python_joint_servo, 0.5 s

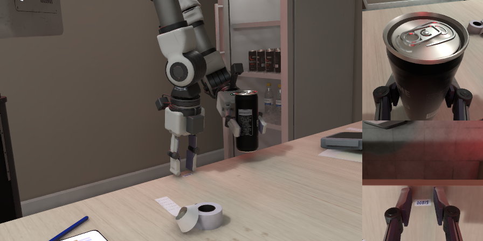R joints 99 -10 86 -155 20 29, 525 -151 20, -11 10 -99, 68 74 0, 30. L joints 85 -14 61 117 -53 22, 668 -72 84, 38 -84 -38, -91 -41 0, 50. Torso joints 773. Camera 706 -997 311, -20 96 -21, 98 19 -6
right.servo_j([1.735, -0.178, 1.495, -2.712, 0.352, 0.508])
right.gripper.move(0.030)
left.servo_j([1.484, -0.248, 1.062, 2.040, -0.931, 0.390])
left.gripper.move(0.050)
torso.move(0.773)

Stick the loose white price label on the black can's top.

right.servo_j([1.745, -0.214, 1.541, -2.814, 0.237, 0.613])
left.servo_j([1.485, -0.248, 1.063, 2.040, -0.932, 0.390])
left.gripper.move(0.042)
